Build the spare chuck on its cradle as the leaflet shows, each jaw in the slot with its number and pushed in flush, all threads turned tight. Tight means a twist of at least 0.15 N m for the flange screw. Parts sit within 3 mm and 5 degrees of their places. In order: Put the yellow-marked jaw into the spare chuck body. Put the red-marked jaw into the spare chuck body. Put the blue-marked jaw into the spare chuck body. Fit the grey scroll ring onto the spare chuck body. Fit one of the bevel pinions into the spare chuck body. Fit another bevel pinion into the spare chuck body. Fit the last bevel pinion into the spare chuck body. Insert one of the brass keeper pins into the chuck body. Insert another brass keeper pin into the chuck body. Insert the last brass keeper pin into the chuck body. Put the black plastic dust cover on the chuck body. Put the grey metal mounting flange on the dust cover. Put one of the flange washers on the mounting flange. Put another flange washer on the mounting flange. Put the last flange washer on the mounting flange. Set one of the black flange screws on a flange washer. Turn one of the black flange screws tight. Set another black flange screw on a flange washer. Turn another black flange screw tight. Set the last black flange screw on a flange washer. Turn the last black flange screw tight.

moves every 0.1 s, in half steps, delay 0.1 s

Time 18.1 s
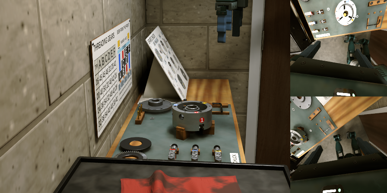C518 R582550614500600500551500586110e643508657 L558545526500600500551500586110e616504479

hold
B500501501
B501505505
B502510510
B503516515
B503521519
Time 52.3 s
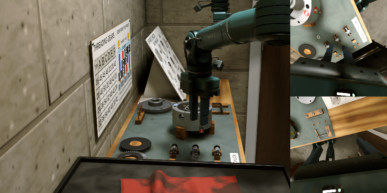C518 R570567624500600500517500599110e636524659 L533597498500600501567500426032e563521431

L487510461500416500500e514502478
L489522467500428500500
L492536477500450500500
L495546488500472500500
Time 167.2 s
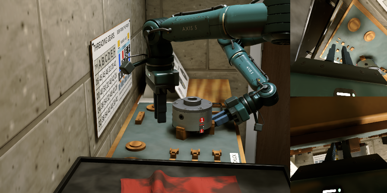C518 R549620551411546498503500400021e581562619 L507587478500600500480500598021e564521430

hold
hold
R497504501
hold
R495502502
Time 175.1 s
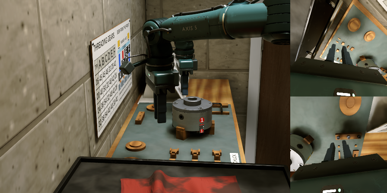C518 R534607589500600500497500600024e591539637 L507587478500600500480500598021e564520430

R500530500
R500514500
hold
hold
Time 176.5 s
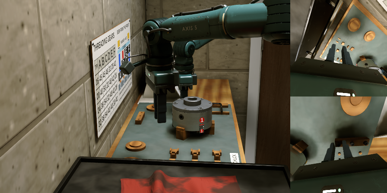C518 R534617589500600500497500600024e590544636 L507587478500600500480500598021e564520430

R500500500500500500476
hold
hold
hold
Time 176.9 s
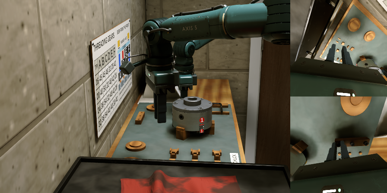C518 R534617589500600500497500600012e590544636 L507587478500600500480500598021e564520430

hold
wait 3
R498482499
R498462499
R500438500
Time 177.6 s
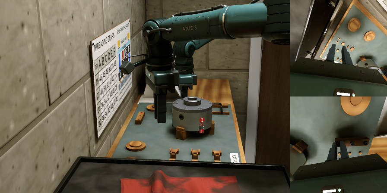C518 R533615589500600500497500600012e590542636 L507587478500600500480500598021e564520430

R500422500e506460506
R500412500e504454502
R500414496498496499500e503458499
R501428489498482499500e498468495
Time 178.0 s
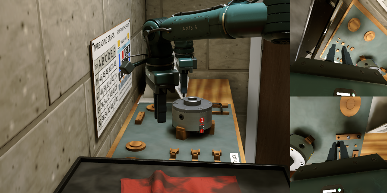C518 R533598589500600500497500600012e591533637 L507587478500600500480500598021e564521430

R502444483500464500500e497478494
R505466471501440498500e491488488
R504482459501422498500e484496482
R505494453500410500500e480500478
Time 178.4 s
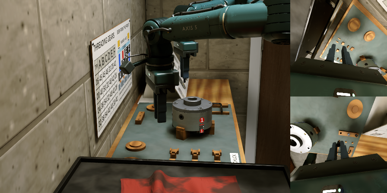C518 R534587584500600500463500593012e589530635 L507587478500600500480500598021e564520430

R505498448500402500500e482502479
R505500448500400500500e479502475
R504500450498398499500e481502476
R506500451498398499500e479506472
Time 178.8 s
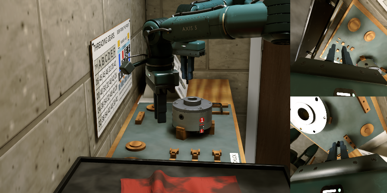C518 R535586573500600500410500543012e584530629 L507587478500600500480500598021e564520430

R507500449500400500500e480502471
R505500448500400500500
R504500450500398500500
R506500451500398500500
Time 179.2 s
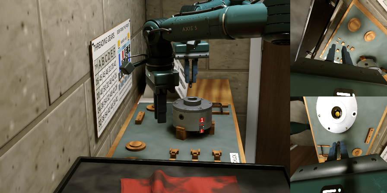C518 R537586562500600500405500469012e580532622 L507587478500600500480500598021e564521430

R507500449498398499500e481502467
R505500448498398499500e482498465
R505500448500398500500e482502463
R505500448500400500500e483504464
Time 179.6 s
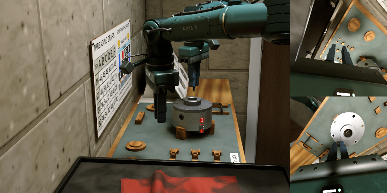C518 R538586550500600500454500411012e576532615 L507587478500600500480500598021e564521430

R505500448500398500500e484504462
R507502449498398499500e486504463
R506502451498400499500
R505502453500402500500
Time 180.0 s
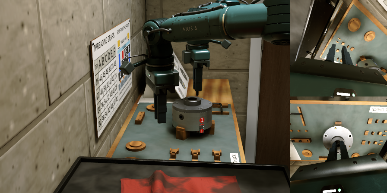C518 R540587539500600500528500404012e573533606 L507587478500600500480500598021e564521430

R506506455500410500500
R504518468500438500500
R501530485499468502500
R500522496498488499500
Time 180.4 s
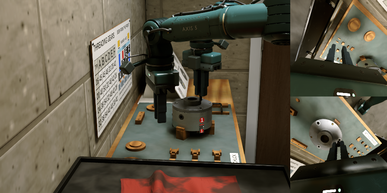C518 R541589531500600500575500434012e571536600 L507587478500600500480500598021e564521430

R500508500498496499500
hold
hold
hold
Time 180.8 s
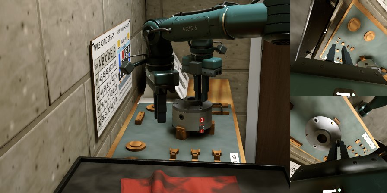C518 R541591531500600499577500437012e571537601 L507587478500600500480500598021e564521430

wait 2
R497502501
R497504501
R498508499e498494495
R498508499e499496497
R500506500502500501500
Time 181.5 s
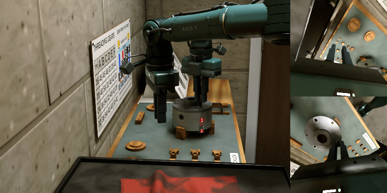C518 R541593531500600500577500437012e571537600 L507587478500600500480500598021e564520430

R502506501
R502506501
R500506500
hold
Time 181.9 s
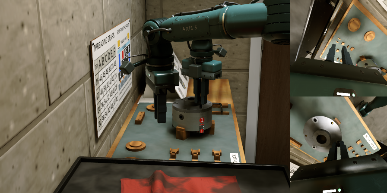C518 R541594531500600500577500437012e571537600 L507587478500600500480500598021e564520430

hold
hold
R500504500
R500508500
R500510500
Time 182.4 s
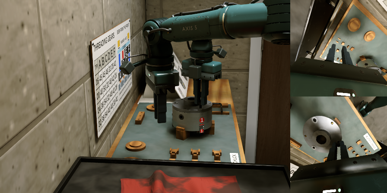C518 R541595531500600500577500437012e571538600 L507587478500600500480500598021e564520430

R500508500
hold
hold
R500502500500550500500
